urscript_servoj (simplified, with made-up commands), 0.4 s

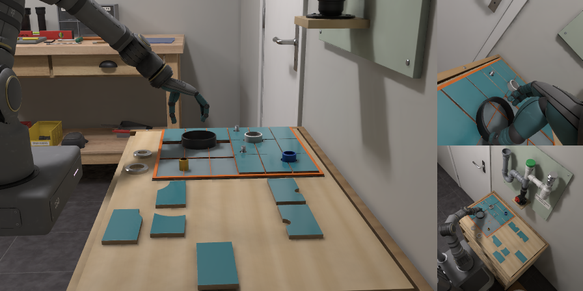R joints -86 28 -40 111 -38 23 88, 421 321 87, 10 5 -99, 100 -1 10, 61, tips 13 2 104, 18 75 105, 3 76 105. Torso joints 482. Base. Camera 432 -878 406, 5 95 -31, 100 -6 0
servoj([-1.5049, 0.4938, -0.7034, 1.9333, -0.6702, 0.3934, 1.5376])
rq_move(63)
set_thumb([0.013, 0.002, 0.104])
set_index([0.018, 0.075, 0.105])
set_middle([0.003, 0.076, 0.105])
set_torso([0.482])
set_base([0.000, 0.000, 0.0000])

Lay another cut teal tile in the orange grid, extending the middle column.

servoj([-1.1967, 0.3562, -0.6972, 2.0798, -0.6979, 0.2024, 1.2681])
rq_move(66)
set_index([0.018, 0.074, 0.105])
set_middle([0.003, 0.075, 0.104])
set_base([0.000, 0.000, -0.0001])
